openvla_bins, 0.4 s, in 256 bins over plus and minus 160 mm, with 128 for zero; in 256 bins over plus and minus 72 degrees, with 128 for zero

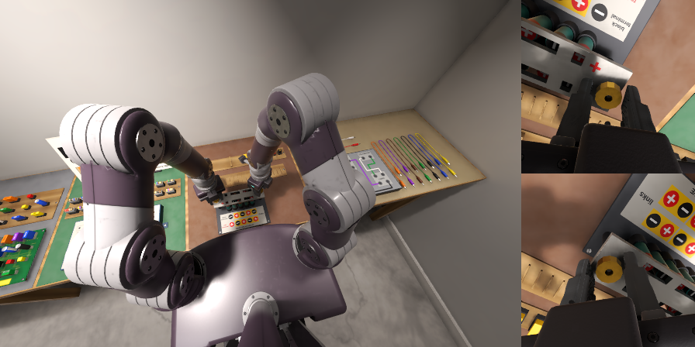R -3 67 723, 0 53 85, -54 71 -45, 33. L -181 102 700, 0 53 85, -87 42 -26, 33. Base. Camera 749, 0 -52 -85

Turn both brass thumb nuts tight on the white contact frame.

128 128 129 128 121 117 88 129 128 129 128 121 117 88 128 128 128
